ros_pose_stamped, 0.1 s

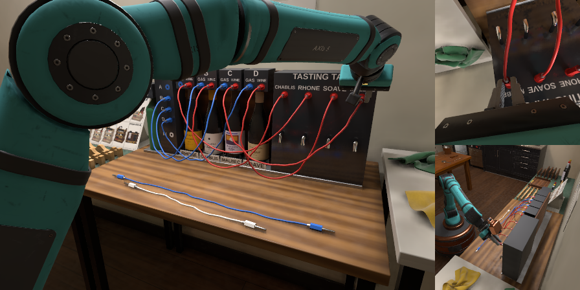R 952 -443 297, 78 -3 -62, 3 100 0, 15. Camera 99 -403 427, 86 41 -32, 42 -91 -3
pose: {position: {x: 0.9517, y: -0.4433, z: 0.2974}, orientation: {x: 0.013, y: 0.901, z: -0.008, w: 0.434}}
gripper: {position: 0.0145}

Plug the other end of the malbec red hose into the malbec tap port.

pose: {position: {x: 0.9678, y: -0.4441, z: 0.2975}, orientation: {x: 0.013, y: 0.899, z: -0.008, w: 0.437}}
gripper: {position: 0.0004}
